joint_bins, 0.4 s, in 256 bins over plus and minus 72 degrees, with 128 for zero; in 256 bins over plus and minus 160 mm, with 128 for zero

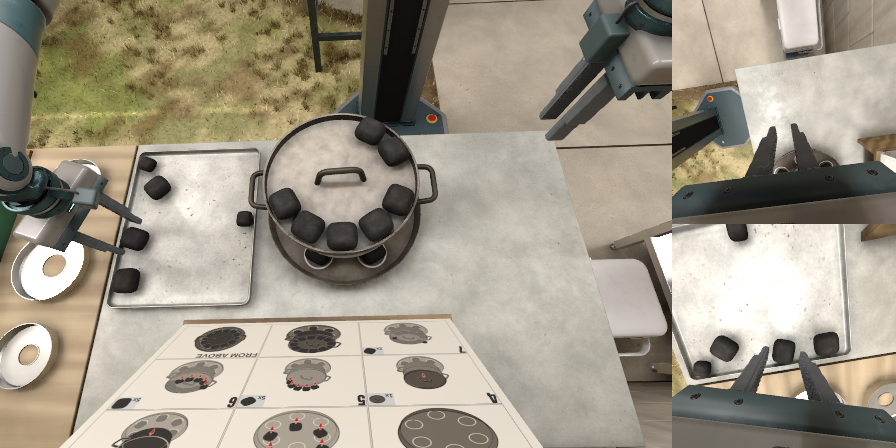R joints 89 65 -98 67 93 -81 -68, 619 -632 852, 0 0 -100, 95 -32 0, 55. L joints 97 32 -81 113 -80 99 -8, 527 115 1026, 0 0 -100, 100 -1 0, 27. Torso joints 658. Camera 824 -205 1426, -34 -2 -94, 2 100 -3

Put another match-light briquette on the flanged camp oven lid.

125 127 128 127 128 131 128 110 128 128 128 128 128 128 128 53 128
